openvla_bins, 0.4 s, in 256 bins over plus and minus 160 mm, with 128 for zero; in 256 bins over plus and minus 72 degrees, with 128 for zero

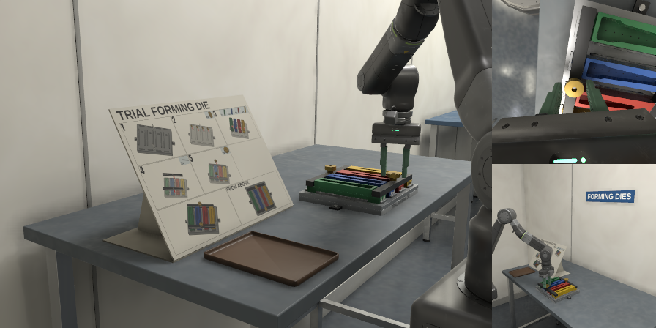R 366 19 1256, 0 98 21, -94 -7 34, 38. Base. Camera 358, 0 -98 -21

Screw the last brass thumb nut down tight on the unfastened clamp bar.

128 128 128 128 104 123 0 128 128 128
